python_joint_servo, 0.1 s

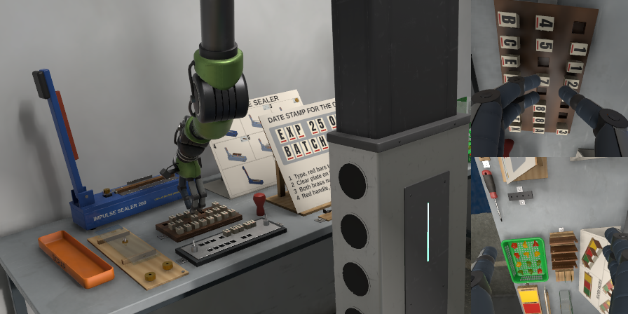R joints 42 64 22 -28 -115 -47, 529 -683 361, 0 0 -100, 100 0 0, 126, tips 0 -75 146, 12 74 147, -12 74 147. L joints -20 9 64 -21 -36 -148, 539 80 52, 0 0 -100, 100 -1 0, 22, tips 0 20 146, 12 -19 147, -12 -19 147. Torso joints 841. Base. Camera -760 778 605, 80 -53 -28, -57 -82 -9
right.servo_j([0.728, 1.114, 0.388, -0.492, -2.010, -0.823])
right.gripper.move(0.126)
right.move_thumb(0.000, -0.075, 0.146)
right.move_index(0.012, 0.074, 0.147)
right.move_middle(-0.012, 0.074, 0.147)
left.servo_j([-0.342, 0.153, 1.113, -0.362, -0.625, -2.580])
left.gripper.move(0.022)
left.move_thumb(0.000, 0.020, 0.146)
left.move_index(0.012, -0.019, 0.147)
left.move_middle(-0.012, -0.019, 0.147)
torso.move(0.841)
base.move(0.000, 0.000, 0.000)

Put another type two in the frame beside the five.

right.servo_j([0.728, 1.110, 0.395, -0.493, -2.013, -0.825])
left.servo_j([-0.316, 0.253, 0.951, -0.377, -0.554, -2.575])
